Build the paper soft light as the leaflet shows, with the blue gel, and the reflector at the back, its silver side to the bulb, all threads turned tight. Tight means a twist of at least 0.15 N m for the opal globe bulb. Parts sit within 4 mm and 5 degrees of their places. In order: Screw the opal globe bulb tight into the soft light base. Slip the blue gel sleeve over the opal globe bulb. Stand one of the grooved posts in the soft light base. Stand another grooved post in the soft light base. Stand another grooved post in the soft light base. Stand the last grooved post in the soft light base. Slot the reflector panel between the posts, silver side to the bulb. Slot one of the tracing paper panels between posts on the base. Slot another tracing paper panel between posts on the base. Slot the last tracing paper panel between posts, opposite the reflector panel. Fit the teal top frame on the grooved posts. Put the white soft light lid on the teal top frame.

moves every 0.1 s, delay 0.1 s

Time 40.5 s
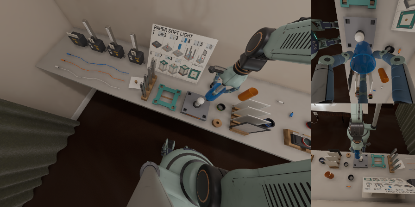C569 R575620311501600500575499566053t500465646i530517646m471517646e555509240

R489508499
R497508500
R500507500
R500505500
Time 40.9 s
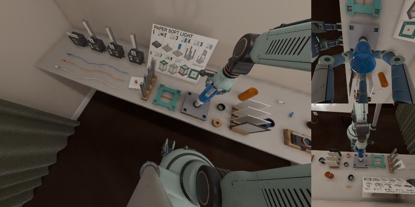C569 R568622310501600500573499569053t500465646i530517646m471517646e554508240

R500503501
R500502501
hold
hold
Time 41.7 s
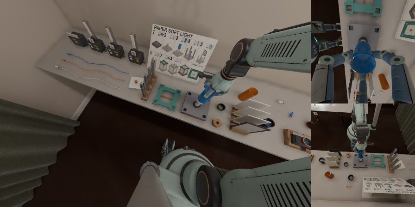C569 R569627310500600500573500569053t500465646i530517646m471517646e555509242

R500538500
R500540500501500500500
R500537500
R500527500
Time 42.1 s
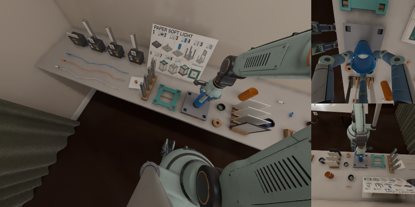C569 R569643310500600500573500568053t500465646i530517646m471517646e557513252

R500516500t500503500i495498499m504498500
R500507500t500501500i498499500m501499500
R500503500t500499500i501500500m499501500
Rt500497500i503501500m497502500
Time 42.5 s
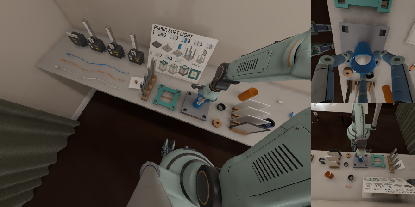C569 R569650310500600501573500568054t500465647i531518647m470517646e559516258

Rt500495500i505502500m496503500
Rt500495500i505503500m495503500
Rt500496500
hold
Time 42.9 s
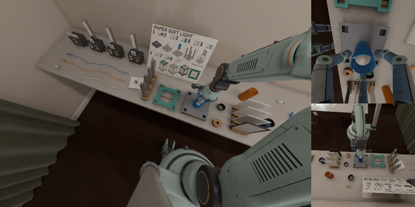C569 R569650310500600501573500568064t500460647i535520647m466520646e559516259

R500498500
R500490499
R500482499
R498478500
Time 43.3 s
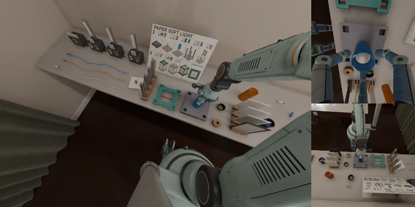C569 R569647310500600501573500568067t500458647i536521647m464521646e558516257

R493479501t500507500i494496500m506496500
R479481504t500512500i490494500m510494500
R465484508t500512500i490494500m510494500
R456487509t500503499i495497499m504497499
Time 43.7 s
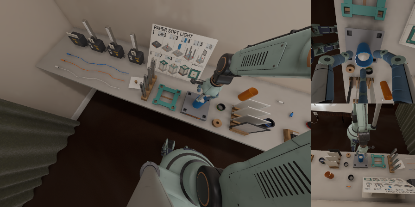C569 R562638311500600501573499569052t500467647i530517647m470517646e556512251

R450487509t500502500i497498500m503498500
R449487510t500503499i496498499m503498499
R449487511500499501500t500506499i495497499m505497499
R450487510500496501500t500501500i498499500m502499500
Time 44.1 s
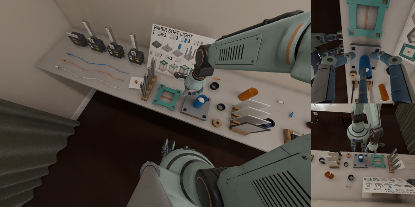C569 R544633315500600501573499569043t500470646i526515646m474514646e550511250

R450487510500494501500t500503500i495498499m504498499
R450488510500492501500t500498501i502501501m498501501
R449488510500490501500
R449488510500488501500m497502501
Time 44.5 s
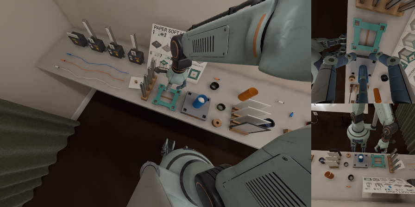C569 R522627320500600501567499574036t500473646i522513646m478513645e544512252

R450489510499487501500
R450488510499487500500i501501500
R450488510500487500500
R452489509500489501500
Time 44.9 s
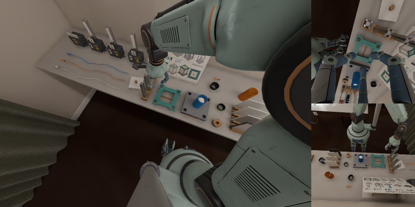C569 R499622324500600499551500586041t500471646i525514646m475514646e536516257

R457492508500491501500
R468498507500493501500
R481504504500496501500
R492509502
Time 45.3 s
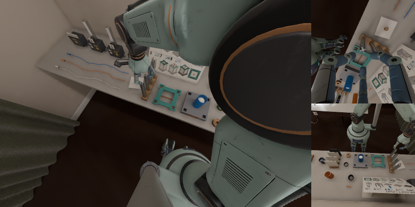C569 R480619328500600499538501593042t500471647i525515646m475514646e527520262

R498510500
R500508500
R500504500500499500500
hold
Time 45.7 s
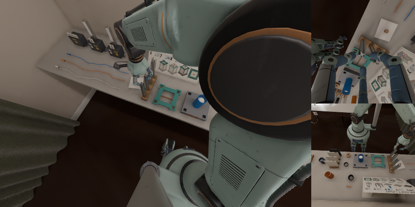C569 R479623328500600499537501593042t500471647i525515646m475514646e525522264

hold
R501501500
R501505499
R500510498
R499514497501500500500
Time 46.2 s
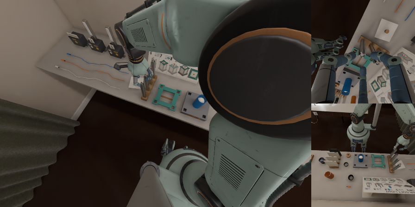C569 R479624328500600499537501593042t500471647i525515646m475514646e525522264

R500519497
R500527499
R500536500t500504500i497498500m503498500
R500540501t500504499i496497499m504498499
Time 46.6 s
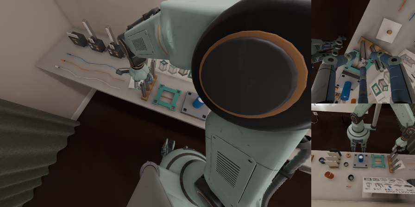C569 R479632327500600500537500593042t500471647i525515646m475514646e523524266

R500538500t500503500i497498500m503498500
R500531500t500504499i495497499m505497499
R500523500t500503501i497499501m502499501
R500516500t500504501i497498501m503498501
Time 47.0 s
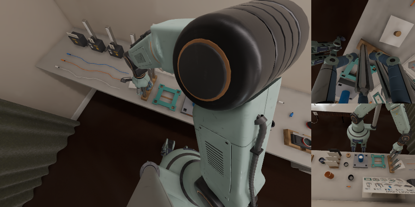C569 R479648327500600500537500593033t500476646i521512646m479512646e520530272

R500511500t500504501i497498501m503498501
Rt500505500i495497500m504498500
R500501500t500506500i495497500m505497500
Rt500506500i495497500m505497500
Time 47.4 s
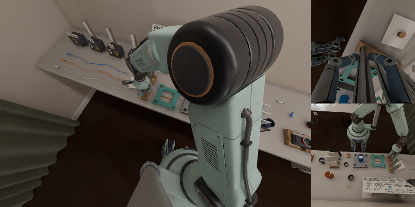C569 R479653327500600500537500593024t500481647i518510647m482510647e518532274

Rt500506500i499500499m501500500
Rt500505497i492496496m507497496
Rt500509495i486493492m513493493
R500500500t500512492i481490489m518490489
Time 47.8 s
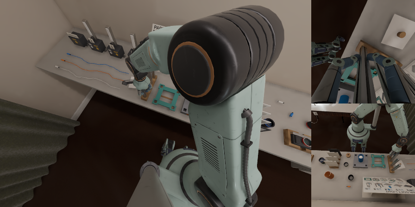C569 R479653327500600500537500593020t500484648i517509648m483509648e518532274

R500492500t500508496i486493493m512494494
R500482500i487494494
R502471499i487495494m512496495
R508465497t500508496i486495493m513496494
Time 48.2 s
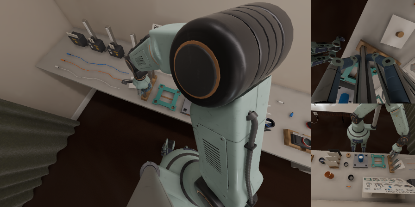C569 R479651327500600500537500593016t500486646i515507646m484507646e520530273

R521465492t500509496i484494492m515495493
R534470487t500510495i482492491m517494492
R542478484i482492490m518494491
R546484482
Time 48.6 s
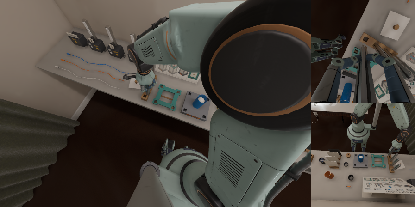C569 R487635323499600501537500593016t500486646i515508647m485507646e528521264

R547490482499500499500
R548495482
R548499482
R549500481
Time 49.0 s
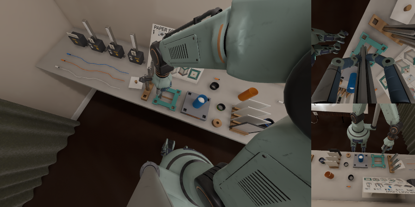C569 R505631317499600500537500593016t500486646i515508647m485507646e539514254

R548500481
R548500481
R549500481499499499500
R549499482i481493490m518495491
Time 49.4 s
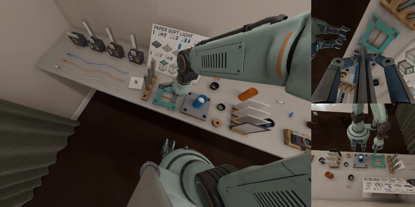C569 R529630307499600500537500593016t500486646i515508647m485507646e547509244

R548499482
R548500481
R548501482
R549503482499500500500
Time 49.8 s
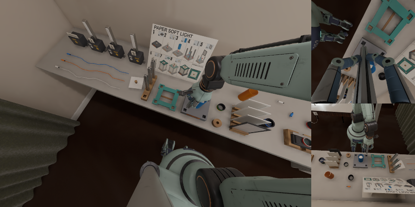C569 R550630299499600500536500593016t500487646i515508647m485508646e552507235

R548507482
R545511484m519495490
R536518487
R524523492
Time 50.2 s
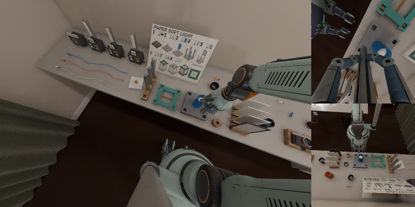C569 R571633291498600500536501593016t500487646i515508647m485508646e554507234

R512519497
R504513499
R501507499
R500504500
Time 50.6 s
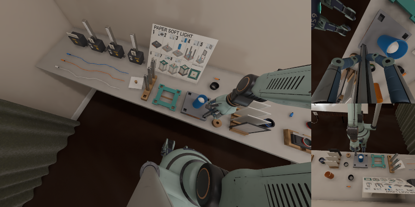C569 R577641289499600499536501593016t500487646i515508647m485508646e557509240

R500503501
Rt500509495i481494490m519495490
R500501500
hold
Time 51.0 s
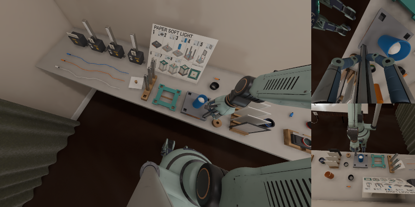C569 R577643289499600499536501593016t500487646i515508647m485508646e558509241

hold
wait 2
R501501500t500508496m519496490
R501502500
R501502500
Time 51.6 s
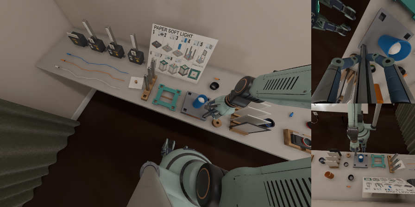C569 R578643289499600499536501593016t500487646i515508647m485508646e558509242

R501503500
R501504500
R500505500
R500505500t500507496i480495490
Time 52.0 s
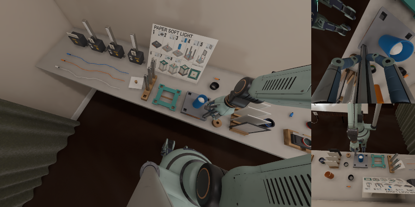C569 R578644289499600499536501593016t500487646i515508647m485508646e559510243

R500505500
R500505500
R500505500
R500505500
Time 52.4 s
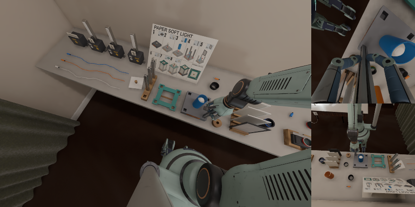C569 R578647289499600499536501593016t500487645i515508647m485508646e560511245

R500505500
R500506500
R500506500
R500505500
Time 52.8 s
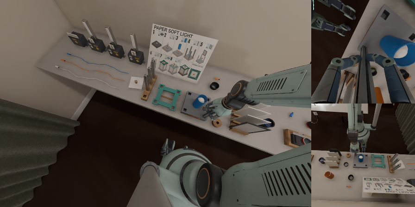C569 R578649289499600499536501593016t500487645i515509647m485508646e561512247

R500504500t500506497m520496490
R500504500
R500504500500501500500t500503499i489497496m510498496
R500503500t500501500i499500500m500499500
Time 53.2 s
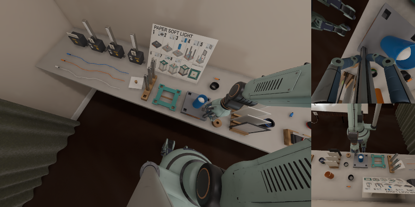C569 R578651289499600499536501593016t500487645i515508647m485508646e561512249

Rt500498500i502501500m498501500
Rt500496500i503502500m497502500
Rt500491500i506504499m494504499
Rt500491500m494505499
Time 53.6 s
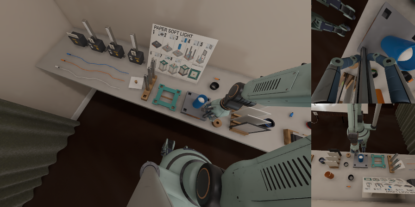C569 R578652289499600499537501593020t500485646i517509647m483509647e562513250

Rt500493501i503502500m497502500
hold
R500495500t500495501i503502500m497502501
R500487500i503502500
